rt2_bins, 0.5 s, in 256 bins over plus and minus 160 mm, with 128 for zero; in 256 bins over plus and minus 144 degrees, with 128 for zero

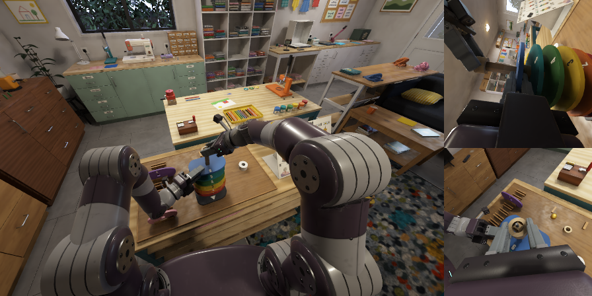R 464 -14 331, 40 65 -65, 85 -52 0, 36. L 438 21 233, 65 -76 0, -1 0 -100, 13. Base. Camera 23 -12 756, 72 -10 -69, -14 -99 0

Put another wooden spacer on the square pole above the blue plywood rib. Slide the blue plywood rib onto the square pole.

0 128 128 97 128 128 128 183 121 136 128 128 128 128 180 128 128 128
